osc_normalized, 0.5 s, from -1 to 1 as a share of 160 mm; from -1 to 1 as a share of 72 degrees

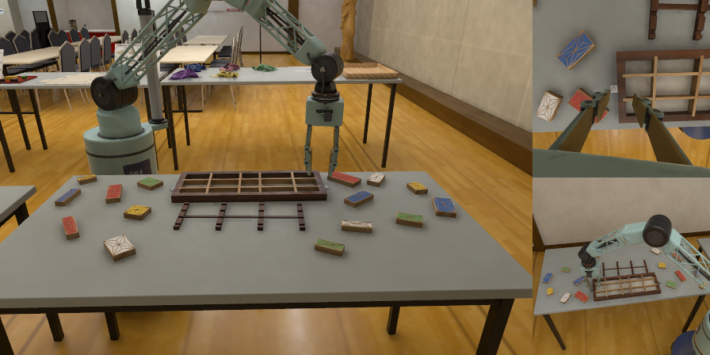R 885 304 71, -1 -1 -100, -80 -59 2, 58. Base. Camera 1622 -699 585, -65 65 -41, 71 71 0

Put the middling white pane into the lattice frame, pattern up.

[0.422, 0.601, 0.005, 0.001, -0.001, -0.168, 0.34, 0.000, 0.000, 0.000]
